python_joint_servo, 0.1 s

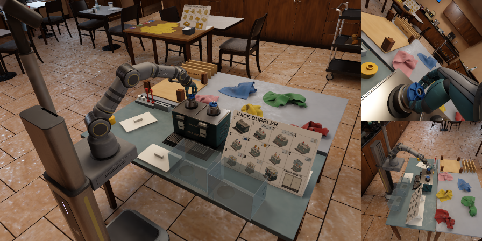R joints 26 37 15 77 2 30 -18, 632 -112 245, 1 0 -100, 100 0 1, 39, tips 12 13 104, 18 65 106, 3 65 105. Torso joints 574. Base. Camera -487 -956 1005, 64 53 -55, 61 -79 -7
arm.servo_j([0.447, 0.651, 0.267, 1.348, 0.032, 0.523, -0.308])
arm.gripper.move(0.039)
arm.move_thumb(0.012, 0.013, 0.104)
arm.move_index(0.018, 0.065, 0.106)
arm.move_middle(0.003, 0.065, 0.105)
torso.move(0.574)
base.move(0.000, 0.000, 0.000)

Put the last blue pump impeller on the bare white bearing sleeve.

arm.servo_j([0.451, 0.661, 0.268, 1.353, 0.033, 0.508, -0.314])
arm.gripper.move(0.025)
arm.move_thumb(0.013, 0.019, 0.104)
arm.move_index(0.018, 0.061, 0.105)
arm.move_middle(0.003, 0.062, 0.104)
